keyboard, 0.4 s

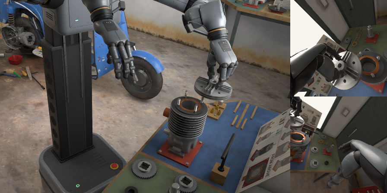R -43 412 779, 7 99 -11, 54 -13 -83, 96, tips 17 -13 122, 29 106 123, 6 107 125, -18 107 121. L 274 470 834, -1 100 0, -46 -1 89, 16, tips 15 -24 123, 25 -67 125, 6 -45 63, -14 -43 56. Base. Camera 755, 5 55 83, 100 -9 0

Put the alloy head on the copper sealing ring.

L> a52 f5 s16 q1 x15 thumb 1 0 0
